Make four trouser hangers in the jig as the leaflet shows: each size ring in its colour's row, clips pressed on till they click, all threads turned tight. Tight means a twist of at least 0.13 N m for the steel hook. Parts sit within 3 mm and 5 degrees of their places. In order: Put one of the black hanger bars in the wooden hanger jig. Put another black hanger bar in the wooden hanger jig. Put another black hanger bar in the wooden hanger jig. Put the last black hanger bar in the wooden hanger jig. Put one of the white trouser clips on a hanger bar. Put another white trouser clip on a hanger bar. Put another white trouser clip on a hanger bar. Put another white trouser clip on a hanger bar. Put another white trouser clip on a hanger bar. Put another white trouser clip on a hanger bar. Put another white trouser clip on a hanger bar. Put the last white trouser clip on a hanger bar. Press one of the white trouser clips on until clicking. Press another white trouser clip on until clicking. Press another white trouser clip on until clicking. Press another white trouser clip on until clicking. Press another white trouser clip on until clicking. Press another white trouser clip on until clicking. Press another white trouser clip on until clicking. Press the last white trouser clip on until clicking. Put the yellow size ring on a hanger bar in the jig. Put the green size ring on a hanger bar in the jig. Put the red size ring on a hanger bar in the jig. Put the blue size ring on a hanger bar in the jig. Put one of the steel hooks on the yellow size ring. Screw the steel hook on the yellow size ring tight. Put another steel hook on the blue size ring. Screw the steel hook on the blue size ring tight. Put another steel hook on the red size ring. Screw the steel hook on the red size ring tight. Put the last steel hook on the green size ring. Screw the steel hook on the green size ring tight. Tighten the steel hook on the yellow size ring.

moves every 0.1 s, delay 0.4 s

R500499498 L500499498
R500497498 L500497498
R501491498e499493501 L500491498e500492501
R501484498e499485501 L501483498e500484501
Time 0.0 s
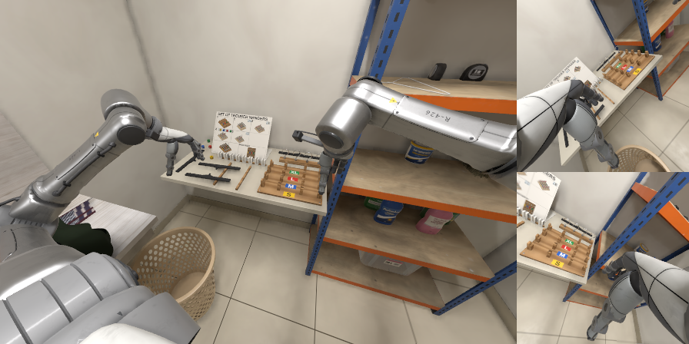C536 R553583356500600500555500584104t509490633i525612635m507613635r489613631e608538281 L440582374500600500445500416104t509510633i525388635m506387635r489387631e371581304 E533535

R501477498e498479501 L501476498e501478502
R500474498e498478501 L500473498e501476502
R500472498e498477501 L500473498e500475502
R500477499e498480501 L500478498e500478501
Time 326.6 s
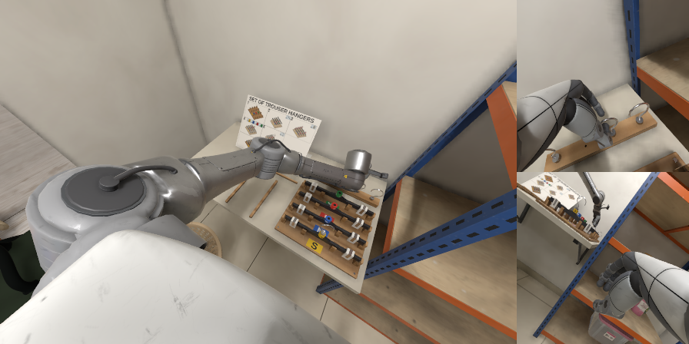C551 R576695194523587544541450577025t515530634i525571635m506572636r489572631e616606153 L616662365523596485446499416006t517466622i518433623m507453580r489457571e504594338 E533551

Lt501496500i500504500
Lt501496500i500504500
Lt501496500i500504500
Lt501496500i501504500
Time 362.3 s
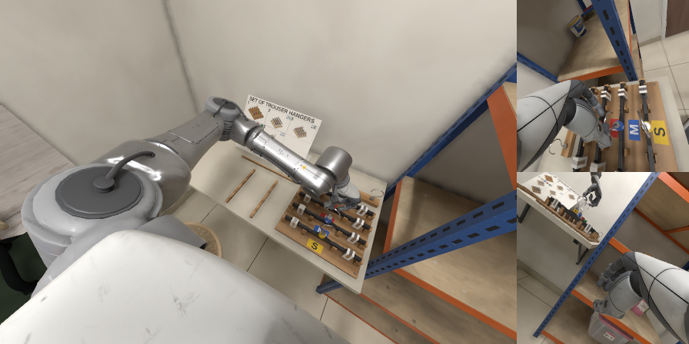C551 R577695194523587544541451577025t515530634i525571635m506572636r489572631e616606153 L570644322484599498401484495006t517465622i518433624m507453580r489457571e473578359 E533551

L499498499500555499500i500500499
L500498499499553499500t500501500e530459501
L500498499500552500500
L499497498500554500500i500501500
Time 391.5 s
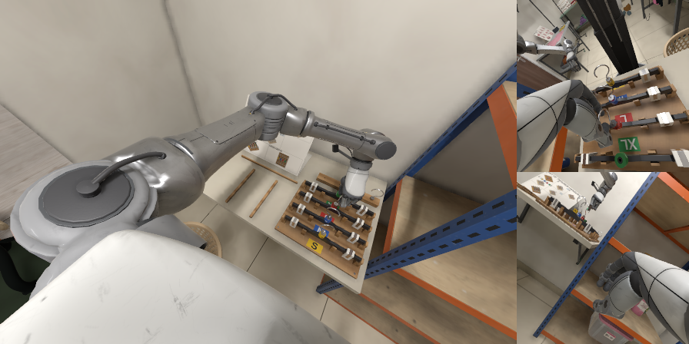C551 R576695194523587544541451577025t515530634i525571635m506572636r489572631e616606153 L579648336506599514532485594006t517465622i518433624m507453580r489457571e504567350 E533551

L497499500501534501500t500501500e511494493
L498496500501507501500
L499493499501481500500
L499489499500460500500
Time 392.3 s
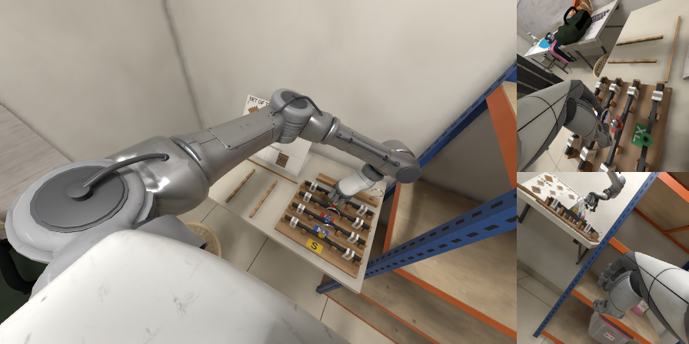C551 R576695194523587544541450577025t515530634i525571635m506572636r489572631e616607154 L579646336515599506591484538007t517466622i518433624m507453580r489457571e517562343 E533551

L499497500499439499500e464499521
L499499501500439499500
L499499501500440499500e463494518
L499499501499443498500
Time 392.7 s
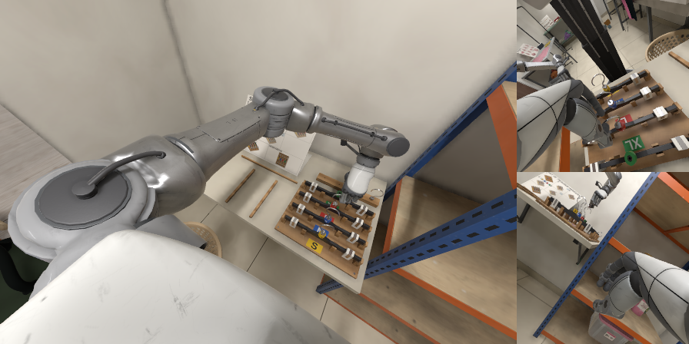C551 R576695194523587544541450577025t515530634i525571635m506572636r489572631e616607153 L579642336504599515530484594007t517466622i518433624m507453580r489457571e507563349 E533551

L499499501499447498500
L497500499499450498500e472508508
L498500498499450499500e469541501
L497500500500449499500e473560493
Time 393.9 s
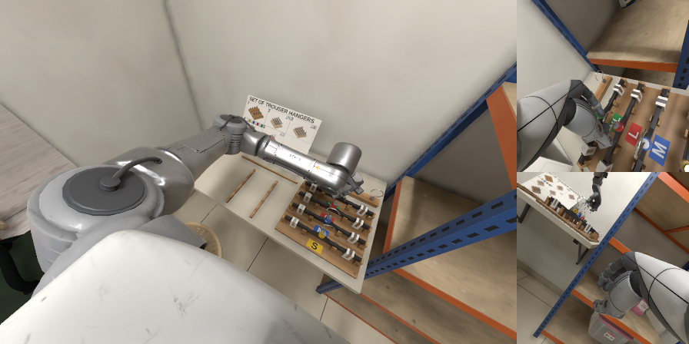C551 R576696194523587544541451577025t515530634i525571635m506572636r489572631e616607154 L579646337487599492412484455007t517466622i518433624m507453580r489457571e477586355 E533551

L499498499500556499500
L500498499500554499500
L500498498500553500500
L499497498499553500500t500499500
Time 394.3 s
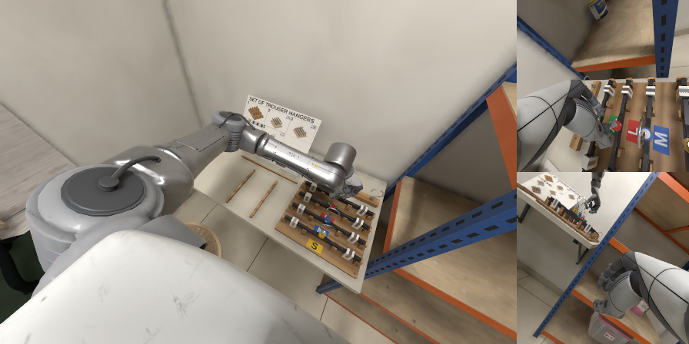C551 R576695194523587544541450577025t515530634i525571635m506572636r489572631e616607153 L579649337484599499401484494007t517466622i518433624m507453580r489457571e476584356 E533551

L499497498499555500500
L498498497499558500500
L498498497500561501500
L498498497500561501500e545500477
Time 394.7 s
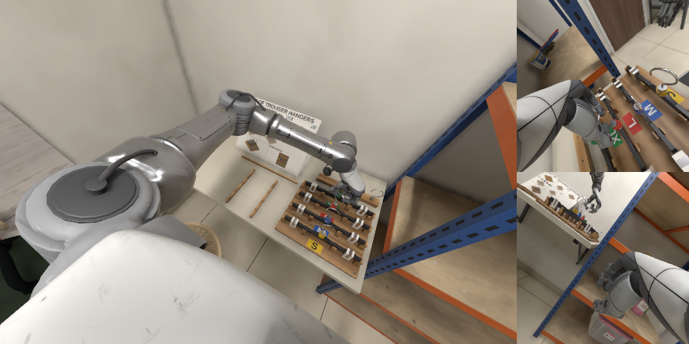C551 R576696194523587544541450577025t515530634i525571635m506572636r489572631e616607153 L579649337489599511426484566007t517466622i518433624m507453580r489457571e483570359 E533551

L498498497500561501500
L497498498500561501500e540491477
L497498499501561501500e536487479
L497498499501562501500
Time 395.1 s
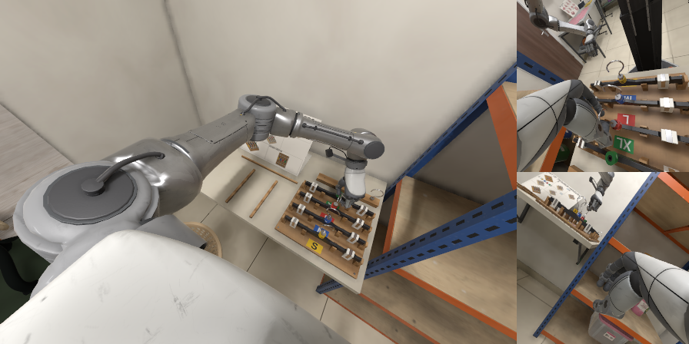C551 R576695194523587544541451577025t515530634i525571635m506572636r489572631e616607153 L580648337501599516502484599006t517465622i518433624m507453580r489457571e498570353 E533551

L497499499501554501500e517493488
L497499500501541501500
L497498500501525501500t500501500
L498498499501511500500
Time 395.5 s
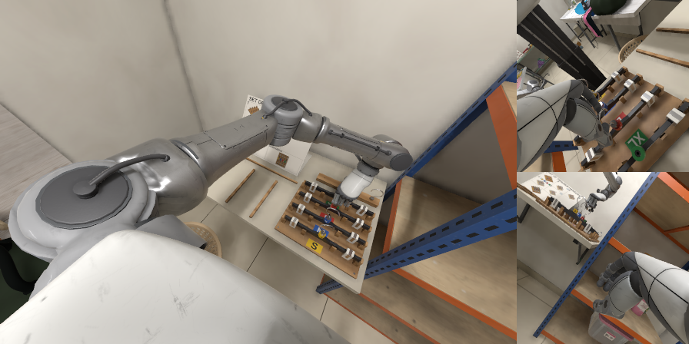C551 R576696194523587544541451577025t515530634i525571635m506572636r489572631e616607153 L579648336513599509578484561006t517465622i518433624m507453580r489457571e512567345 E533551

hold
L499499500500500500500
hold
hold
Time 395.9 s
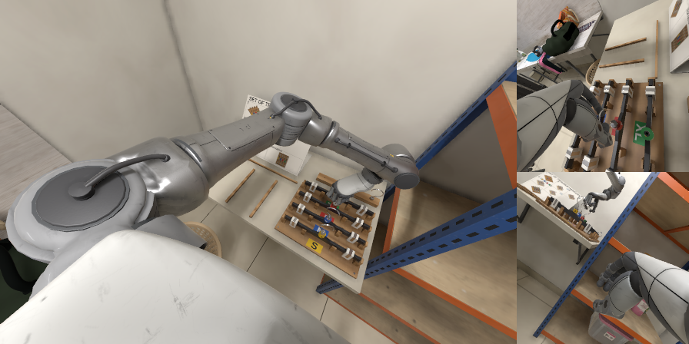C551 R576695194523587544541451577025t515530634i525571635m506572636r489572631e616607153 L579648336515599502598485514006t517465622i518433624m507453580r489457571e517564342 E533551

L498497499500492500500
L498494499500480500500
L499491500500465500500e496499503
L499488500500450500500e491498508
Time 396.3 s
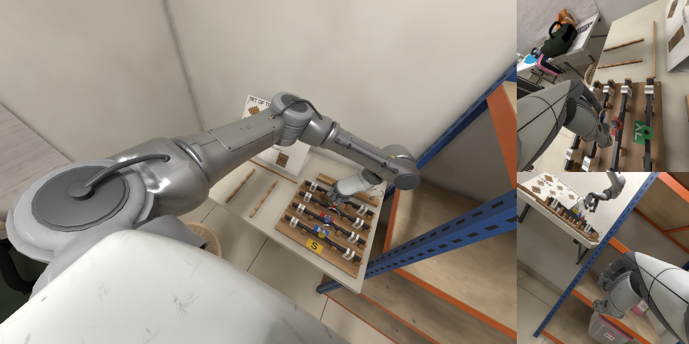C551 R576695194523587544541451577025t515530634i525571635m506572636r489572631e616607153 L579648336515599502598485513007t517466622i518433624m507453580r489457571e517564342 E533551

L500487500500442499500e483499514
L499488500499440499500e474499519
L499491500499440499500e469499521
L499495501499439499500e466501521
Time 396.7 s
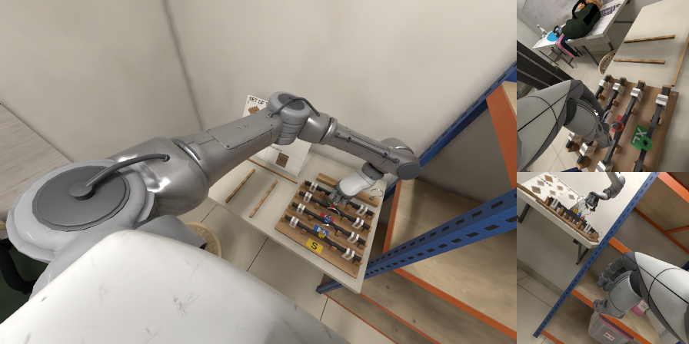C551 R576695194523587544541450576025t515530634i525571635m506572636r489572631e616607154 L579645336513599508586485548007t517466622i518433624m507453580r489457571e516564343 E533551

L500498501499439499500e463499520
L499499501499439499500
L499500500499442498500e463490517
L498499501499446498500
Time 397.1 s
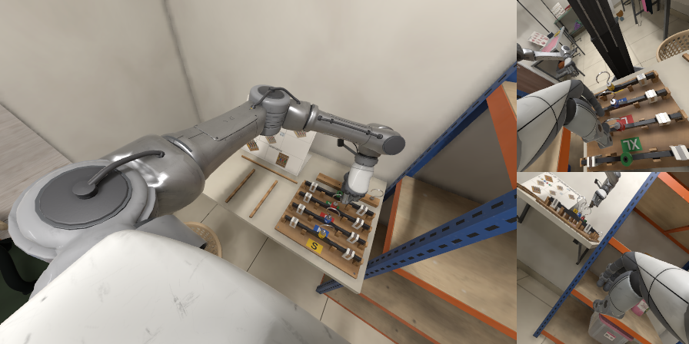C551 R576695194523587544541451577025t515530634i525571635m506572636r489572631e616607153 L579642336502599516517484597007t517466622i518433624m507453580r489457571e505563350 E533551

L498498500499449498500e474499509
L498499499499450499500e471532503
L498500499500450499500e472559495
L497502502501446499500
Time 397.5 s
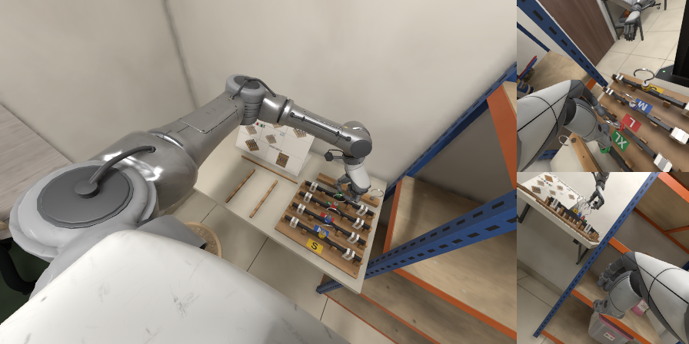C551 R576695194523587544541451577025t515530634i525571635m506572636r489572631e616606153 L580641337490599512436484575007t517466622i518433624m507453580r489457571e490560358 E533551

L498503502501443498500
L499510500501450498500
L499518499501463499500
L499516499501487500500
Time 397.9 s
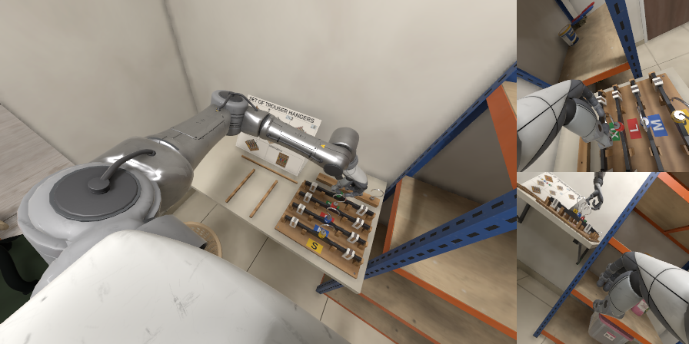C551 R576695194523587544541451577025t515530634i525571635m506572636r489572631e616607153 L579642337484599501402484512007t517466622i518433624m507453580r489457571e478571360 E533551

L499507500501514500500
L498501499501537500500
L498499499501552500500
L499498499500557499500
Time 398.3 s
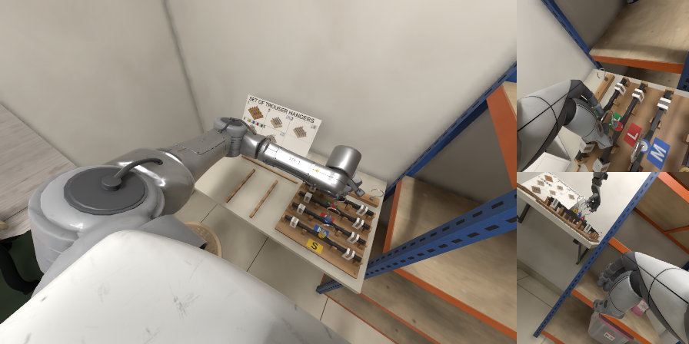C551 R576695194523587544541451577025t515530634i525571635m506572636r489572631e616607154 L579647337487599492414485452007t517466622i518433624m507453580r489457571e477588354 E533551

L500498499499555499500
L500498499500553499500t500499500
L500498498500553500500
L499498498500554500500
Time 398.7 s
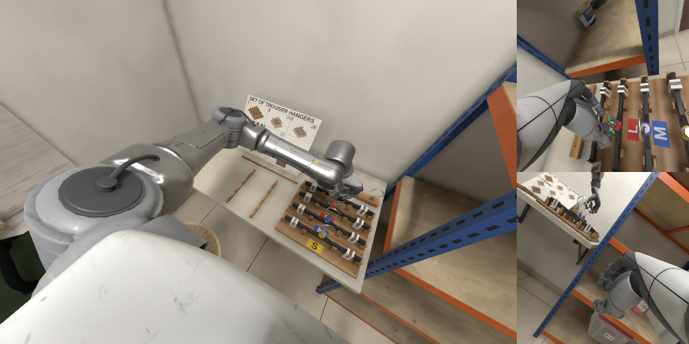C551 R576695194523587544541450577025t515530634i525571635m506572636r489572631e616607153 L579648337485599502401484506007t517466622i518433624m507453580r489457571e477581357 E533551

L499497497499557500500
L498498497499560501500
L498498497500562501500
L498498497500561501500e544498476
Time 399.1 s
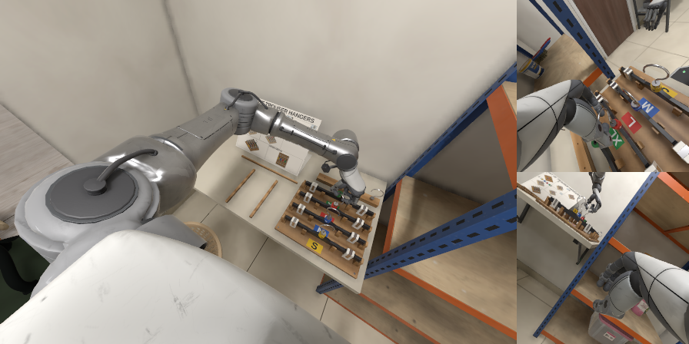C551 R576695194523587544541450577025t515530634i525571635m506572636r489572631e616607153 L579648337491599512435484574006t517466622i518433624m507453580r489457571e485569358 E533551

L497498497500561501500i499500500e540492477
L497498498501561501500e538488478
L497499499501562501500i500499500
L497499500501558501500i500501500e522492485
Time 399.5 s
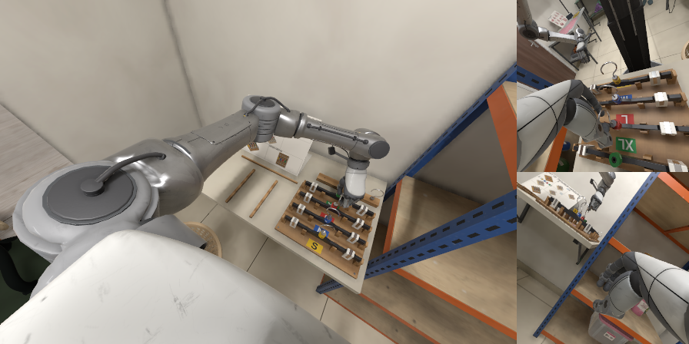C551 R576695194523587544541451577025t515530634i525571635m506572636r489572631e616607153 L579648337504599515515485598006t517465622i518433624m507453580r489457571e500570351 E533551

L497499500501546501500i500501500
L497497500501529500500
L498495500501502500500
L499492499500476500500
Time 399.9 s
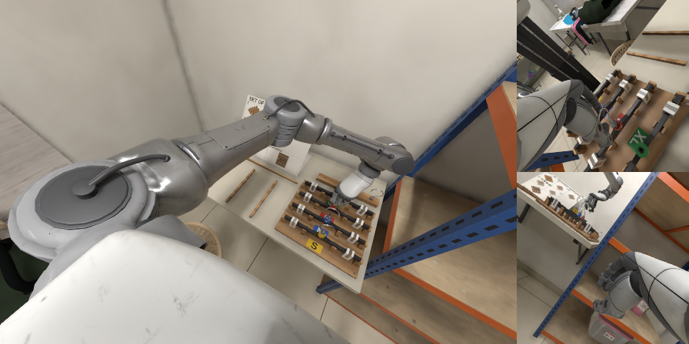C551 R576695194523587544541451576025t515530634i525571635m506572636r489572631e616607153 L579648336514599507585485550006t517465622i518433624m507453580r489457571e513567344 E533551

L500489499500456500500e494499505
L500487499500445500500e486498511
L500487500499441500500e476504516
L499490500499440500500e469506519
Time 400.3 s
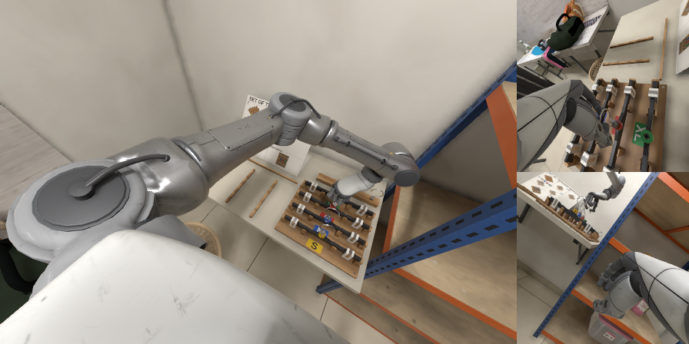C551 R576695194523587544541450577025t515530634i525571635m506572636r489572631e616607154 L579647336515599504595484528006t517465622i518433624m507453580r489457571e516565343 E533551

L499494501499439499500e464504521
L499497501499439499500e461501521
L499499501499439499500
L499499501499440499500
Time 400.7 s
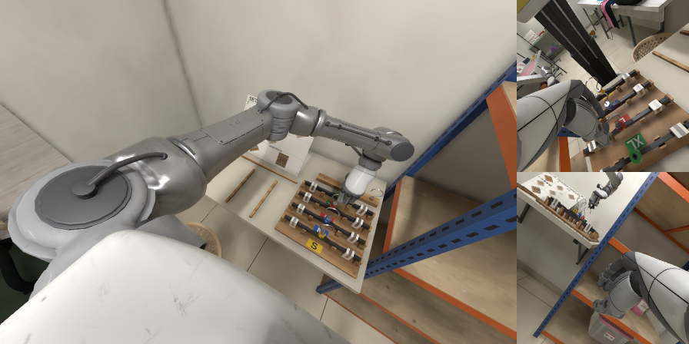C551 R576695194523587544541451577025t515530634i525571635m506572636r489572631e616607154 L579642336507599514546484587006t517465622i518433624m507453580r489457571e510565347 E533551

L499499501499443498500
L498499500499446498500
L498500499499447499500e470525503
L498500499500446499500e472546496
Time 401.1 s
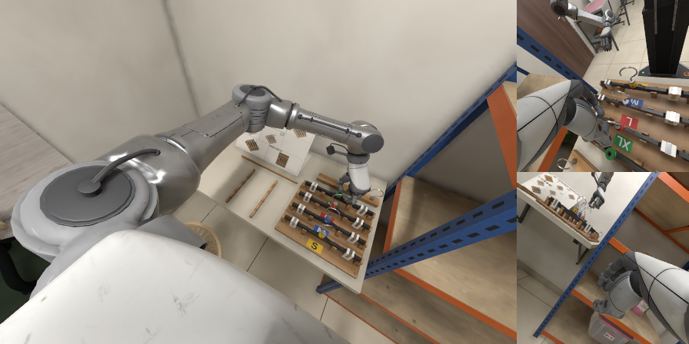C551 R576695194523587544541450577025t515530634i525571635m506572636r489572631e616607153 L580641337493599515460484590006t517465622i518433624m507453580r489457571e494565356 E533551

L497501501501443499500
L497502501501442498500
L498510500501449498500
L499519499501461499500
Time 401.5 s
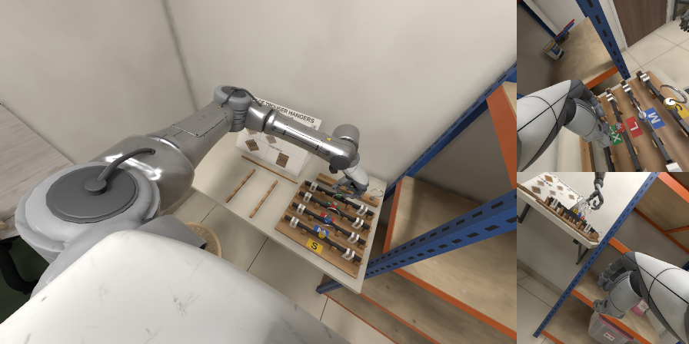C551 R576695194523587544541450577025t515530634i525571635m506572636r489572631e616607153 L579642337485599505407484534006t517465622i518433624m507453580r489457571e481568360 E533551

L499516500501485500500
L499508500501511500500
L499502499501535500500
L499499498500551500500
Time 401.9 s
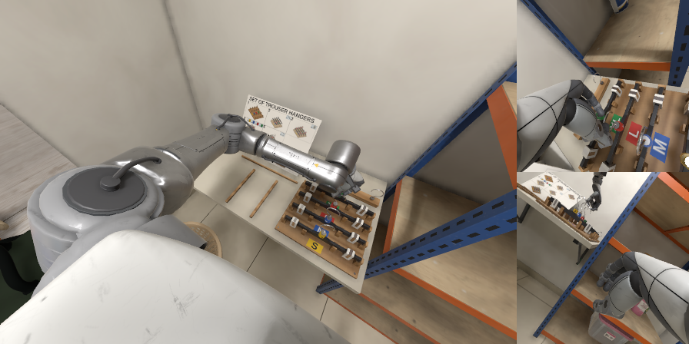C551 R576695194523587544541451577025t515530634i525571635m506572636r489572631e616607153 L579645337487599493410485460006t517465622i518433624m507453580r489457571e476585355 E533551

L499498499500557499500
L499498499500557499500
L499498499500556499500t500501500
L500498498499555500500
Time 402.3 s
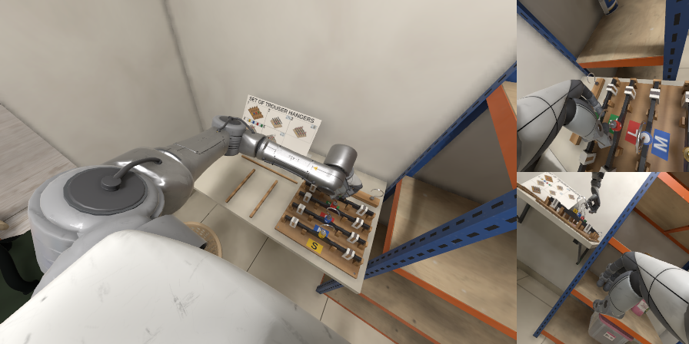C551 R576695194523587544541450577025t515530634i525571635m506572636r489572631e616607153 L579648337485599498403484483006t517465622i518433624m507453580r489457571e476587355 E533551

L499498498499556500500i500500499
L498497497499559500500
L498498497500561501500
L498498497500561501500
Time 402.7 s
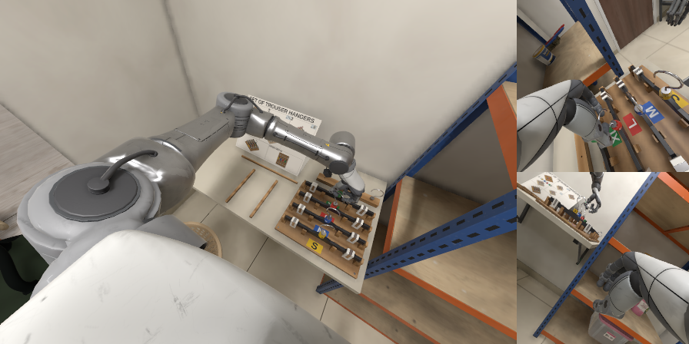C551 R576695194523587544541450576025t515530634i525571635m506572636r489572631e616607153 L579648337489599510422485561006t517465622i518433624m507453580r489457571e482572359 E533551

L498498497500561501500e543495477
L497498498500561501500
L497498498501561501500e535487479
L496499499501561501500
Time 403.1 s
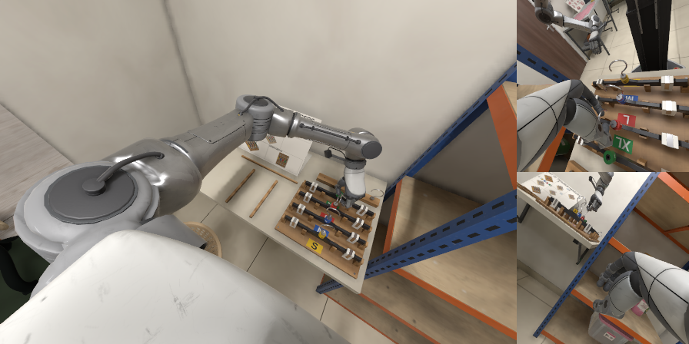C551 R576695194523587544541451577025t515530634i525571635m506572636r489572631e616607153 L579648337500599515495485599007t517466622i518433623m507453580r489457571e496571353 E533551

L497498500501557501500e521491486
L497499500501546501500i500500501
L497499500501531501500
L498499499501515500500
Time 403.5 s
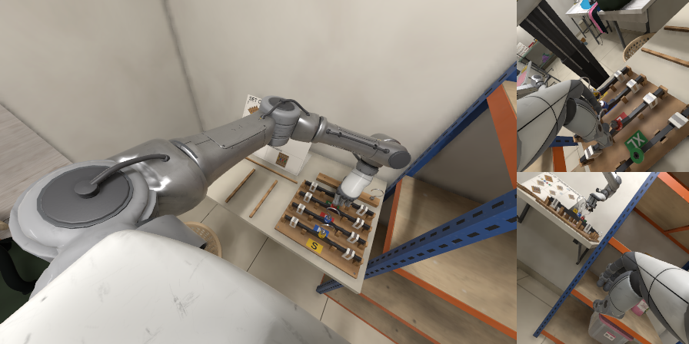C551 R576695194523587544541451577025t515530634i525571635m506572636r489572631e616607153 L579648336513599510574484566007t517466622i518433623m507453580r489457571e511568345 E533551

Li500501500
hold
hold
L499495499500488500500t500499500i500501499
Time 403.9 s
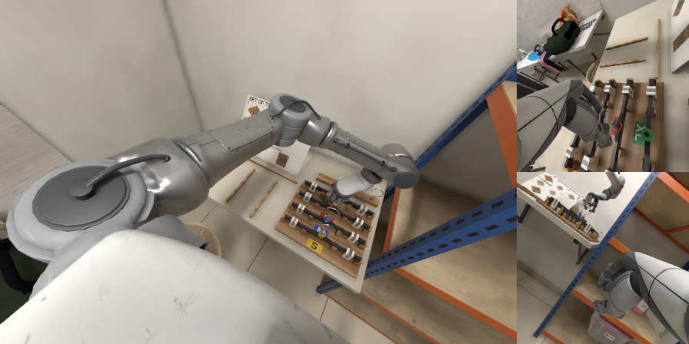C551 R576695194523587544541450577025t515530634i525571635m506572636r489572631e616607153 L579648336515599502598485514007t517466622i518433624m507453580r489457571e516565343 E533551

L499492499500473500500e499499501
L499489500500458500500e494498505
L500487500499446500500e487498510
L499487500499441500500e480500515
